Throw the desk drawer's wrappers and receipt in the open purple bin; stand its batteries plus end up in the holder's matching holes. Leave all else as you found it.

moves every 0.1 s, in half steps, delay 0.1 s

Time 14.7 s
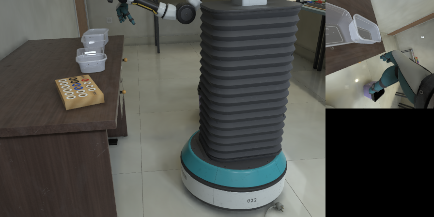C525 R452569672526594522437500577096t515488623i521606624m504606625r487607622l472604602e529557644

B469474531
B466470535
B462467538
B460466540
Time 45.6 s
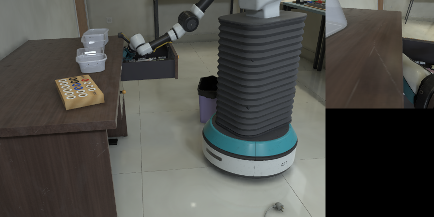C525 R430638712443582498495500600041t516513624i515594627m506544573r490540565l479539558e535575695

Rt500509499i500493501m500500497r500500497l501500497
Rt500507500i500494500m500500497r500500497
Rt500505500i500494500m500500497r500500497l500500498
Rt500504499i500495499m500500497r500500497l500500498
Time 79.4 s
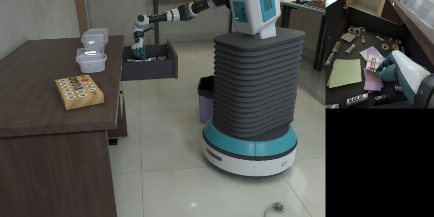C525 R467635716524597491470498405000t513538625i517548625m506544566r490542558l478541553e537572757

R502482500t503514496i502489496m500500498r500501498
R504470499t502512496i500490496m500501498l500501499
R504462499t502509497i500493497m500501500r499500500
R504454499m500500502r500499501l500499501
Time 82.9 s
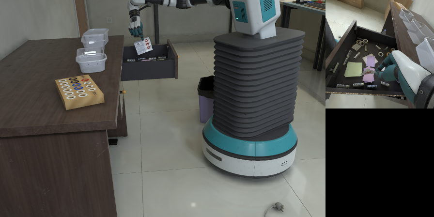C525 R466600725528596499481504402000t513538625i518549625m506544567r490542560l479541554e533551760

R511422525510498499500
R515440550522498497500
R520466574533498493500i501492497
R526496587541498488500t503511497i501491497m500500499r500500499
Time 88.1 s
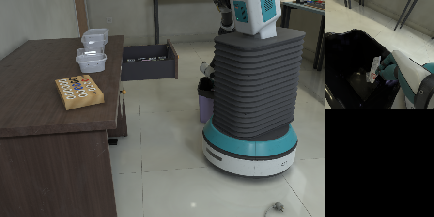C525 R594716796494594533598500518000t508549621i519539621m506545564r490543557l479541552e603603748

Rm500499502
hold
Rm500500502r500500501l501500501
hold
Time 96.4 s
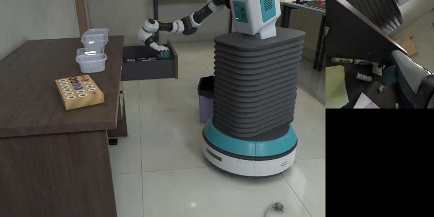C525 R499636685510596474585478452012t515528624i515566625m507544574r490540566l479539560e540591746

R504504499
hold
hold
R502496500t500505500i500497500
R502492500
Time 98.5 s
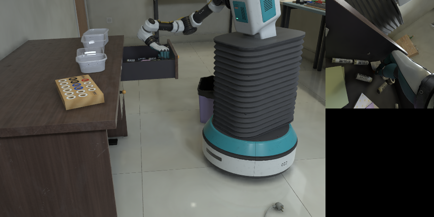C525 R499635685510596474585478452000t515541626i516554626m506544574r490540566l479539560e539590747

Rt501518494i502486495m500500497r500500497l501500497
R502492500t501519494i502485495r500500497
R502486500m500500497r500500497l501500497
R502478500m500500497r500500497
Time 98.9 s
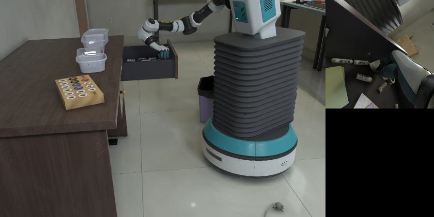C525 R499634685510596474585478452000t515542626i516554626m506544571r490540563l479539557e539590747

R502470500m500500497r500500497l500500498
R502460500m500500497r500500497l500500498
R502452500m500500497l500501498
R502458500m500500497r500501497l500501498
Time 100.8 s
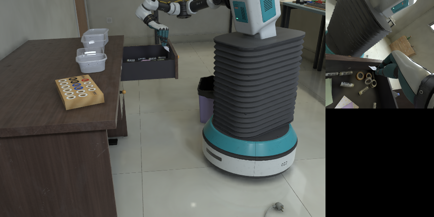C525 R498597688511597480581479446000t515542626i516554626m506546563r490543556l478542551e532564756

R460448576542544480500
R454474591549556475500
R452488595551560475500
R457498599551562477500
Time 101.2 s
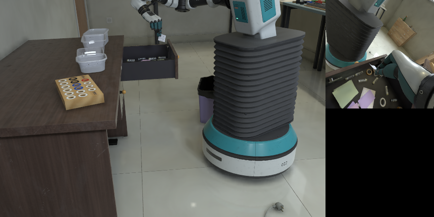C525 R489593706524597504553491416000t515542626i516554626m506546563r490543556l478542551e532557758

R461506600552562479500
R465510602552562481500
R469516601552562483500
R475520602554562485500
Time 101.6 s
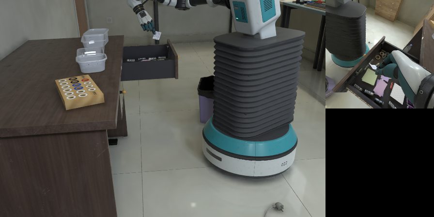C525 R482595727543588522514518403000t515542626i516554626m506546563r490543556l478542551e532555758

R482526603555560487500
R490534606555558489500
R498542605553554489500
R510554602553550487500
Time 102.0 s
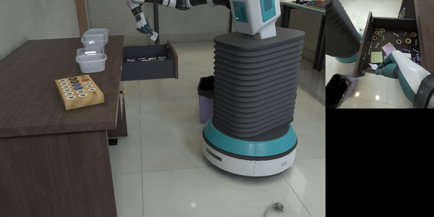C525 R480601745559575530484547413000t515542626i516554626m506546563r490543556l478542551e533555759

R521564596552548485500
R534574586548544483500
R545582577546542482500
R555586567544542482500
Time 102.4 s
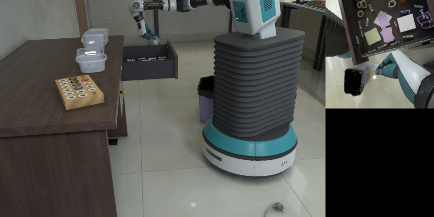C525 R486614763576557530468574441000t515543626i516553626m506546563r490543556l478542551e534561759

R565588560544542482500
R570586557544542484500
R574582553542542484500
R577580550545542486500
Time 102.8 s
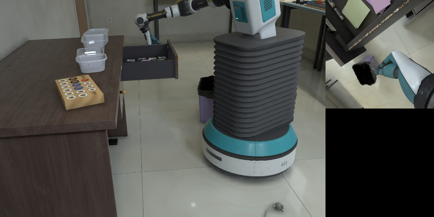C525 R500633775591538517466592480000t515543626i516554626m506546563r490543556l478542551e539567760

R581578548545542490500
R583576545545540492500
R587574545546540494500
R588572543546538496500
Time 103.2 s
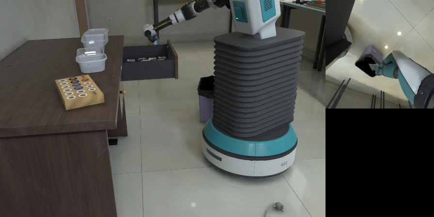C525 R516648784596529501471594518000t515543626i516554626m506546563r490543556l478542551e545572762

R588568541546534500500
R592568536545530502500
R593570534545528504500
R595570532543524508500
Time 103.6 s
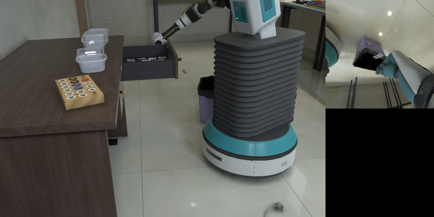C525 R533663791594531490477583550000t514544625i516553626m506546563r490543556l478542551e554575765

R595568530544522510500
R597564527542518514500t501503499i500498499m500499500
R598564523539516517500t501500499m500498505r500498504l501499503
R600562521535516523500m500498507r500498506l501498505
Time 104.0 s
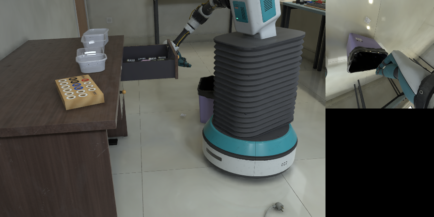C525 R549675795590541489478567571000t514542626i516554626m506544564r490542557l478541552e566578767

R601562517532516528500m500499508r500498507l501498506
R605558514529516532500t501506498i501493498m500500504r500500503l500499503
R606556510525516537500t501507498m500501500l500501500
R610552505520520544500m500500498r500500498l500501499
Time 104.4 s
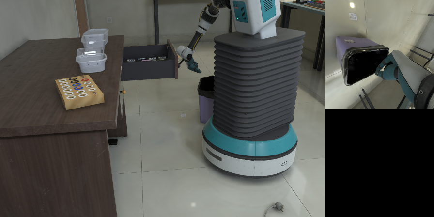C525 R568688799579561490475546585000t514541625i516552626m506544571r490541563l478540557e581578769

R611550501515522548500m500500498r500500498l500500499
R611550497507526554500t501506498
R600554493501528552500t501505498i501495499
R574570492497522539500
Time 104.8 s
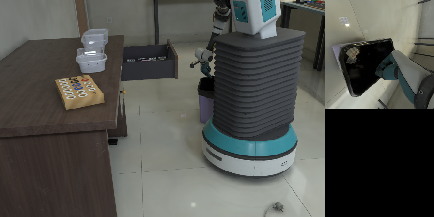C525 R588700798552584483477533592000t514542625i516553626m506544569r490541561l478540556e603578767

R540588495497512523500l501500500
R512590496499504510500t501505498i501497499r500500501
R504578497t501504498i500498499m500500501l501500501
R500552498i500499500m500500502r500500502
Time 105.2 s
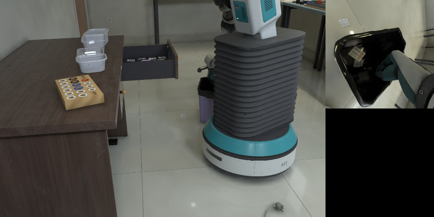C525 R593717797542588479479532592000t514540625i517550625m506544569r490541562l479540556e606595754

R498532498t501503499i500502500m500500503r500500502l500500502
R500514500t501504499i500501500m500500503r500500502
R498502500500500500500t501506498i501498499m500500501r500500501
Rt501504499i500501500
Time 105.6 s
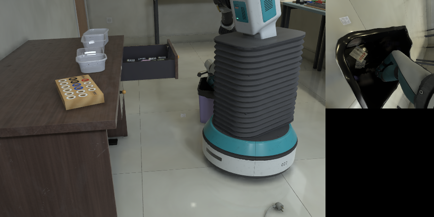C525 R593722797542588479479532592000t514539625i517550625m506544572r490541564l479540558e603601750

hold
Rm500500501r500500501l500500501
R500496498t501504499i500502501
hold
Ri500501500
Rt500506498i500497499m500500499r500500499l501500499
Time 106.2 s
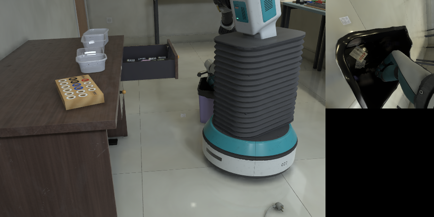C525 R593721797542588479479532592000t514539625i518551625m506544573r490541565l478540559e603601750

R500492498m500500497r500500498l501500498
R497482496500500502500t501504499i500501500m500500498e500488498
R496464497t501504499e500472498
R496448497m500500501r500500501e504454501
R500440498500500500500t501503499i500502500l500500501e509446509
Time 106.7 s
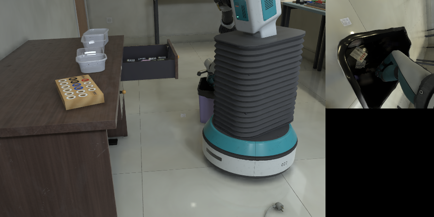C525 R592716797541589479478532592000t514539625i518550625m506544571r490541563l479540557e604595751

R500442498m500500502e509448509
R500448498r500500501l500500501e505454503
R502450500e502458502
R502452500i500501500e502460500
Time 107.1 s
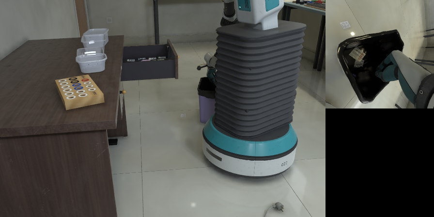C525 R592706797541589479478532592000t514539625i518550625m506544573r490541564l479540558e606585752

R502450500e502460500
R504452501e499462496
R506460501502500498500t500503499i499502500e492470487
R506474501e492484487
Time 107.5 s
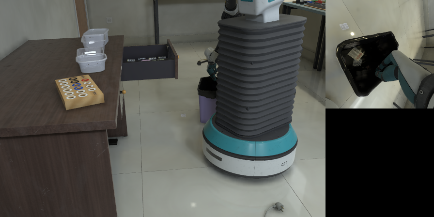C525 R593697797541589479478532592000t514539625i518550625m506544573r490541564l479540558e607577752

R504488499i500502500
hold
hold
hold
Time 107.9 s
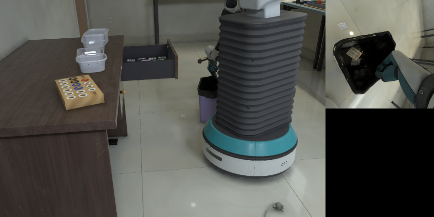C525 R593697797542588479479532592000t514539625i518550625m506544573r490541564l479540558e607577751

hold
hold
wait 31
R489490492502486490500
R473482482505470479500t501495500i499511502
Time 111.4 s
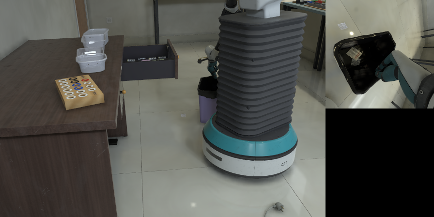C525 R593696797542588480478532592000t514539625i518550625m506544573r490541564l479540558e607577751

R453468471509450466500t500477501i497529503m500500501r500500501l500500501
R442454462512438458500t501464500i498541501
R428438454517432455500t500469499i499530499m500500501r500499501
R421424445521432454500i500519497
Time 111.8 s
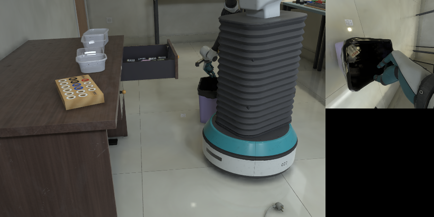C525 R583688792567574508452534581041t515507625i516583629m506544574r490540565l479540559e606576752

R420410440524436460500t500494499i500509497
R421404437525444466500
R424398439527452476500
R425394437528458482500t500501500
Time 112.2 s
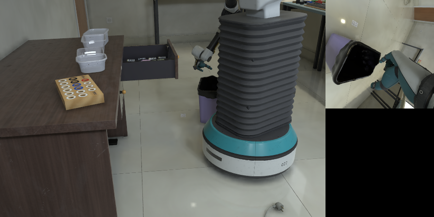C525 R570672783572555543434536566051t515501624i516591626m506544574r490540566l479540559e607577751

R427388434527464490500
R429388436526470496500i499499499
R429386436523474505500
R431386436522478511500
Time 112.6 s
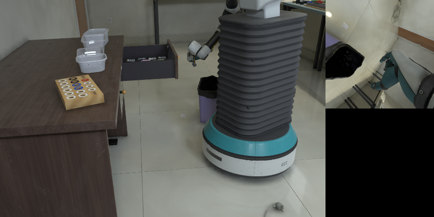C525 R555651772561542567421529554051t514502624i515591625m506544574r490540566l479540559e608578749

R429384434519482519500
R429384434514486528500
R427384436510490539500
R425388437508494549500
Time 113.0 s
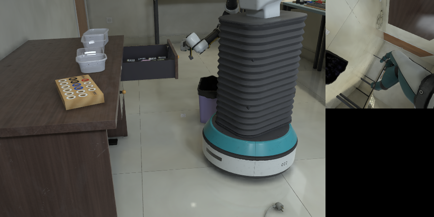C525 R539626758545543578412507546050t514502624i515591625m506544574r490540566l479540559e606581746

R421394437501498561500
R418402438494500568500
R408410441487498571500
R402422442480498570500
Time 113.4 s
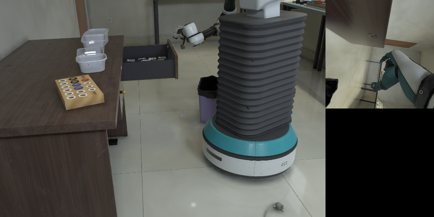C525 R525609748525557578415475546050t514502624i515591625m506544574r490540566l479540559e598585742

R396438445476496566500
R390454444470496565500
R387480447463496560500
R387504447454498556500
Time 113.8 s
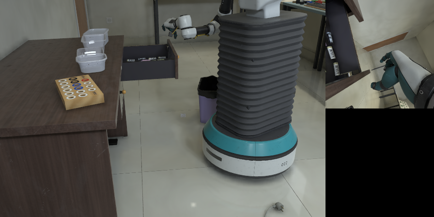C525 R503599737494575566431449551050t514502624i515591625m506544574r490540566l479540559e587588736

R389528450447502551500
R394544454442506545500
R399558459437510540500
R403566462433514537500
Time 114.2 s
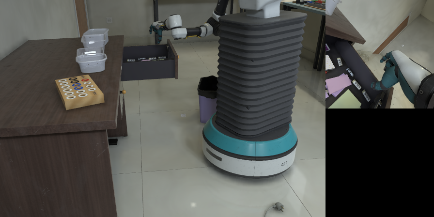C525 R480606727468587538450451571050t514502624i515591625m506544574r490540566l479540559e576590728

R412570469432520533500
R425568475434524528500
R439560483441524523500
R454548491450522520500
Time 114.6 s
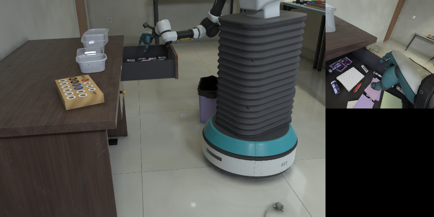C525 R462619720452588504469479593050t514502624i515591625m506544574r490540566l479540559e567590723

R469534497466518513500
R482522499475514510500
R492510499
hold
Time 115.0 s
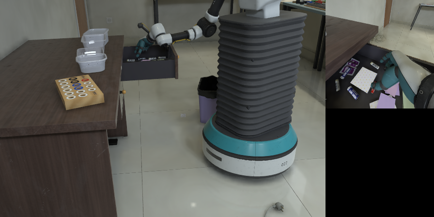C525 R455626718444582491482499598050t514502624i515591625m506544574r490540566l479540559e564589722

R502496502500500500500
hold
R502496500
hold
